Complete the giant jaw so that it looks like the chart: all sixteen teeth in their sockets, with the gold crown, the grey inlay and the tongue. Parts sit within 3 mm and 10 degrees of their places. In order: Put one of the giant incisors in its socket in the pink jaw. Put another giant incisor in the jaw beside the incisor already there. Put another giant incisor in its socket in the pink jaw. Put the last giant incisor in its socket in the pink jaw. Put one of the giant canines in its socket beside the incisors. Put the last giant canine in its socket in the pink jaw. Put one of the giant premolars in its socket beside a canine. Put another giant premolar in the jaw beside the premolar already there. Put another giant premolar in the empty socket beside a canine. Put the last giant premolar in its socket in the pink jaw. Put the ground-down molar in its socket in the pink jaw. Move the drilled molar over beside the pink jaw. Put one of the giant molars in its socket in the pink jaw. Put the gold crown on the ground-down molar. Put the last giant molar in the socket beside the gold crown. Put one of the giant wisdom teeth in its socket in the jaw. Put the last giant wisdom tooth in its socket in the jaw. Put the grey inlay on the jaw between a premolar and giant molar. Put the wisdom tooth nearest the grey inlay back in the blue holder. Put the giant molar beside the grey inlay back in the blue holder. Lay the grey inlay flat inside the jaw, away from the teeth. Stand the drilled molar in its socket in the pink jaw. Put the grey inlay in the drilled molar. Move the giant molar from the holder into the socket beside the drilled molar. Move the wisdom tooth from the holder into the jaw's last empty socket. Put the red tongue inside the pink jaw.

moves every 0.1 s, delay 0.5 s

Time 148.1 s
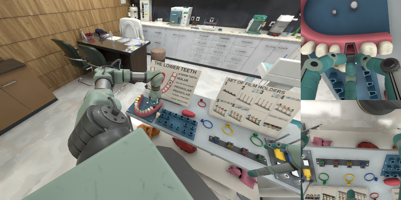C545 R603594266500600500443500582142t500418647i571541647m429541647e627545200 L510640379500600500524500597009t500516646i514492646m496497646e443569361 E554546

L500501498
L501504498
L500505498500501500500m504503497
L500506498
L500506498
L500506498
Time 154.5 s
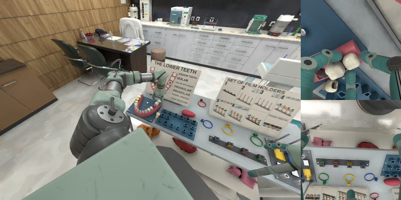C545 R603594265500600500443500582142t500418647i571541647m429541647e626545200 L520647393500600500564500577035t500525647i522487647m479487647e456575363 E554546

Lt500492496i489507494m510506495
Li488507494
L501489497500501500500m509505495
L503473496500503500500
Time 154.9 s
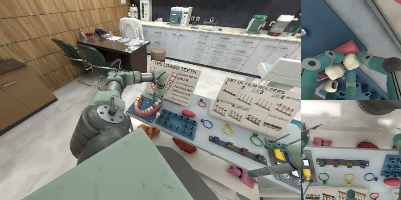C545 R603594265500600500443500582142t500418647i571541647m429541647e626545200 L520646393500600500564500577025t500520647i518489648m482490647e457575363 E554546

L510462489500513500500
L521462478500527500500t500492497m510505495
L531472468500540500500t500491496i487507493m511506494
L537483462500548500500t500493497i489506495m509505496
L540492460500552500500
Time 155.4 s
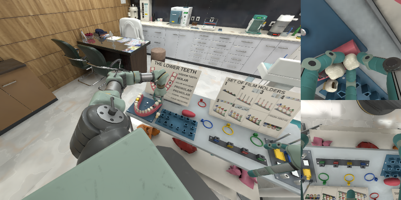C545 R603594265500600500443500582142t500418647i571541647m429541647e626545200 L520646392500600500564500577023t500520647i517490647m483491647e457575363 E554546

L541496459500553500500
L540499459499553500500t500491496i488507494m510505495
L539500460499552500500t500490496i487508493m512506494
L536504463499548500500t500489495i485508492m513507493
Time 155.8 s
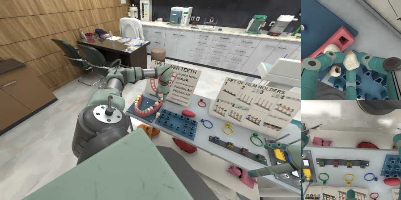C545 R603594265500600500443500582142t500418647i571541647m429541647e627545200 L526636387500600500582500557023t500520646i517490647m484491646e458571365 E554546

L532509467500543500500
L525516474500533499500
L517521482500522499500t500492497i487507494m511506495
L509521490500512499500t500493497i490506495m509505496
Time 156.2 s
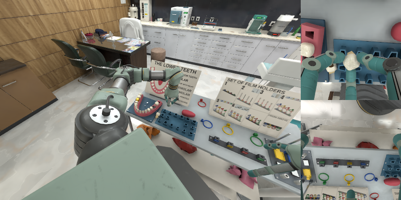C545 R603594265500600500443500582142t500418647i571541647m429541647e626545200 L539635374500600500600500504023t500519646i517490647m483491646e467570366 E554546

hold
hold
Li489506495
hold
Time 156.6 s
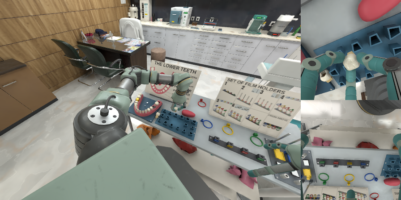C545 R602594266500600500443500582142t500418647i571541647m429541647e626545200 L548638365500600500592500460023t500519646i517490647m484491646e477571366 E554546

hold
L500500498502498500500
L499503497504496500500
L499507497504495501500
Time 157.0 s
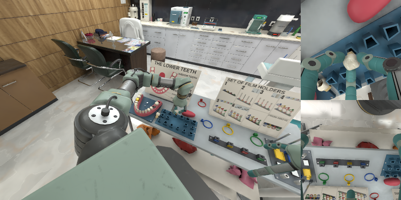C545 R602594265500600500443500582142t500418647i571541647m429541647e626545200 L550643363500600500589500453023t500520646i517490647m483491646e480574365 E554546

L499510498
L499512499
L499514499
L499512499
L499509499
L500504499
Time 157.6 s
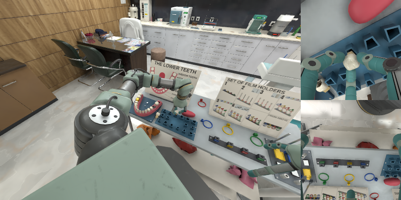C545 R602594265500600500443500582142t500418647i571541647m429541647e626545200 L550644363500600502590501456023t500520646i517490647m483491646e480575365 E554546

hold
hold
hold
hold
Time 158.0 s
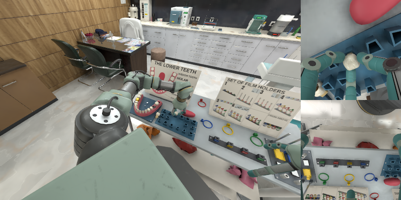C545 R602594265500600500443500582142t500418647i571541647m429541647e626545200 L550648363499600503591502458023t500520646i517490647m483491646e481577364 E554546

hold
L499500498
hold
hold
Lt500495498i491505496m507504496
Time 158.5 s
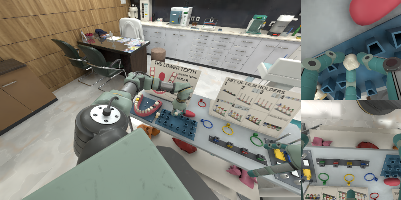C545 R603594266500600500443500582142t500418647i571541647m429541647e626545200 L550650363499600503591502458023t500519646i517490647m483491646e481578364 E554546

Lt500498499i497502499m503501499
Lt500501500i501500500m499500500
Lt500502500i502499500m498499500
Lt500503500i503498500m497498500
Lt500504500i503498500m496498500
Lt500506500i505497500m495497500
Lt500504500
Li502499499
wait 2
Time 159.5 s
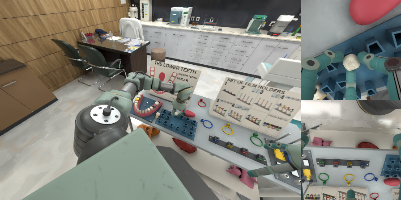C545 R603594266500600500443500582142t500418647i571541647m429541647e626545200 L550650363499600503591502458028t500522646i520489647m481490646e481578364 E554546

L500497499
L500493499
L498478500500499500500e499494502
L494464502500495500500
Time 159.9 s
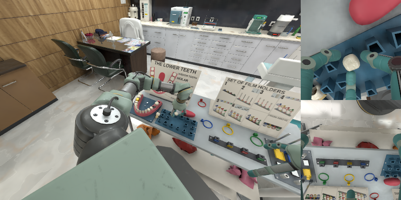C545 R602594266500600500443500582142t500418647i571541647m429541647e626545200 L550650363499600503591502458038t500527646i524487646m477487646e481578364 E554546

L482458510500482499500
L469464519500468499500
L458477526499456499500
L452487529499450498500
L450494531499448499500
L450497531499448499500
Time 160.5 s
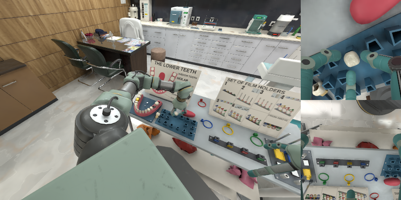C545 R602594265500600500443500582142t500418647i571541647m429541647e626545200 L549646363499600503591502459038t500527646i524487646m476487646e480576364 E554546

L451499531499449499500
L453502529499450499500
L458509525499456499500
L464516521499463500500
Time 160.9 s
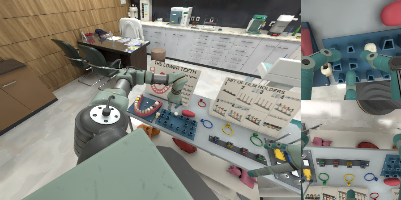C545 R602594265500600500443500582142t500418647i571541647m429541647e626545200 L539637370500600502600501496038t500527646i524487646m476487646e469572366 E554546

L475523514500475500500
L486525508500485500500
L494520502
hold
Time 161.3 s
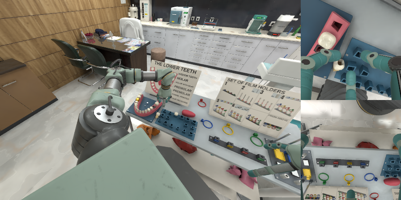C545 R603594265500600500443500582142t500418647i571541647m429541647e626545200 L524637380500600501587500549038t500527646i524487646m476487646e455571364 E554546

L499503499
hold
hold
hold
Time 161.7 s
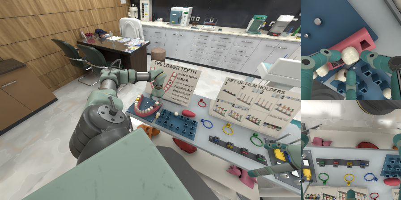C545 R603594265500600500443500582142t500418647i571541647m429541647e627545200 L515643386500600500566500575038t500527646i524487646m476487646e449572362 E554546

hold
Lt500496500i496502500m504502500
hold
Lt500496500m504502500
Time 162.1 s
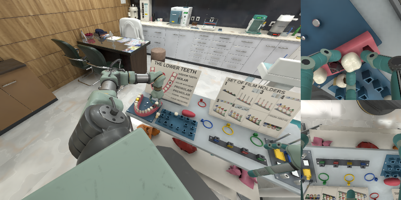C545 R603594265500600500443500582142t500418647i571541647m429541647e626545200 L515646386500600500565500576038t500527646i524487646m476487646e449573362 E554546

Lt500496500i496502500m504502500
Lt500500501m501501500
Lt500497499i496502498m504503498
Lt500493496i491505495m510506495
Lt500492496
L501490498i492505497
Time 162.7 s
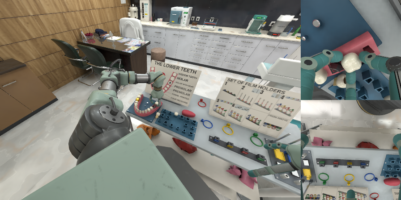C545 R603594265500600500443500582142t500418647i571541647m429541647e626545200 L514646386500600500565500576031t500523647i520488646m480488647e449573362 E554546

L502474497500502500500
L511463492500509500500i492505497
L525462483500521500500i491505496
L538471474500533500500
L547483469500540500500
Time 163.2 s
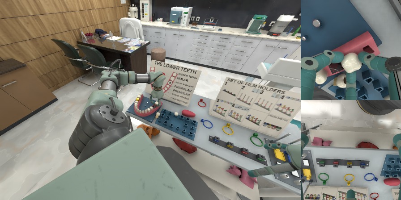C545 R603594265500600500443500582142t500418647i571541647m429541647e626545200 L515646386500600500565500576028t500522646i519489646m481489646e449573362 E554546

L551491467500544500500i490505496m510505496
L553496467500545500500t500493497
L553497466500545500500t500492497m510506495
L552498466501545500500i489505495
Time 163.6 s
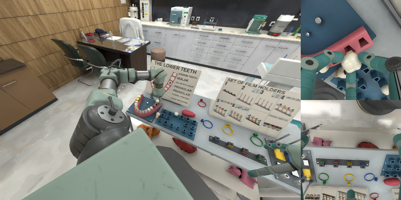C545 R603594265500600500443500582142t500418647i571541647m429541647e627545200 L517638385500600500570500571028t500522646i519489646m481489646e450570363 E554546

L551499466500544500500m511507495
L550500467500544500500t500491497i488506495
L546504470500540500500m512506495
L540511474500535500500
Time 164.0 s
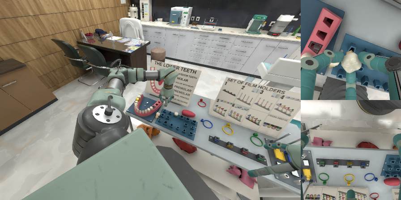C545 R603594266500600500443500582142t500418647i571541647m429541647e626545200 L532634375500600500594500534028t500522646i519489646m481489646e462571365 E554546

L530517480500526500500t500491496i488506494m513507494
L519522487500517499500
L510520492
L503514496
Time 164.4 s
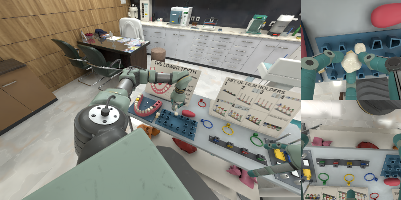C545 R603594265500600500443500582142t500418647i571541647m429541647e626545200 L548634365500600500599500487028t500522646i519489646m481490646e477572366 E554546

hold
hold
L499499499501500500500
hold
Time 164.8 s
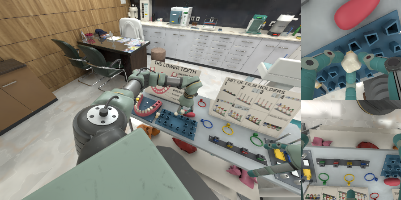C545 R602594266500600500443500582142t500418647i571541647m429541647e626545200 L559639359499600500590500456027t500521646i519489646m481489646e488574364 E554546

hold
hold
L500500499499498500500
L500502500499497500500
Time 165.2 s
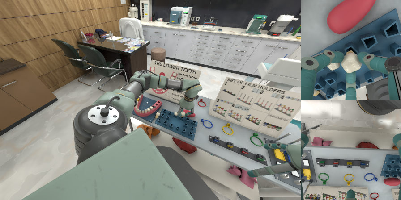C545 R602594265500600500443500582142t500418647i571541647m429541647e626545200 L560643358500600500588500453027t500521646i519489646m481489646e490576363 E554546

L500506500
L500510499499498500500
L499512499
L499514498
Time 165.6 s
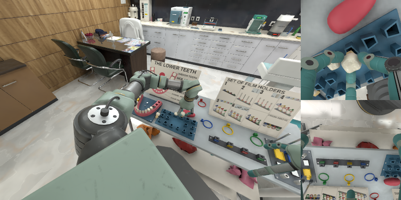C545 R602594265500600500443500582142t500418647i571541647m429541647e626545200 L560643358500600500588500453027t500521646i519489646m481489646e489576363 E554546

L499511499
L500509499
hold
hold
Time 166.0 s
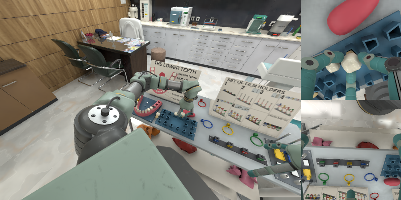C545 R602594265500600500443500582142t500418647i571541647m429541647e626545200 L560645358500600499590500456027t500521646i519489646m481489646e490577363 E554546

hold
hold
Lt500496498i493503497m507504497
Lt500501500i499500500m501500500
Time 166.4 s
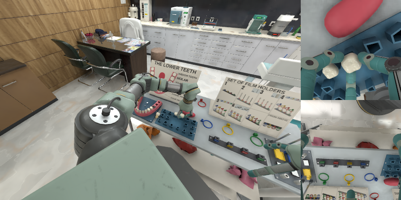C545 R602594265500600500443500582142t500418647i571541647m429541647e626545200 L560649358500600499590499456027t500521646i519489646m481489646e490579362 E554546

Lt500501500i501499500m499499500
Lt500502500i502499500m498499500
Lt500503500i503498500m497498500
Lt500503500
Lm498499500
Lt500502500i501499500m498499500
L499497498i501499500
L499496499t500502500
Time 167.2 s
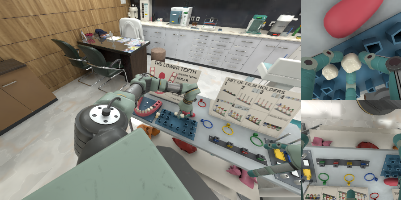C545 R602594266500600500443500582142t500418647i571541647m429541647e626545200 L560650358500600499590499456031t500523646i521488646m479488646e490579362 E554546

L498488500500497500500
L495477501500491500500
L489470504500479500500e490493504
L481470507500463500500
L474476511500450500500i501500500
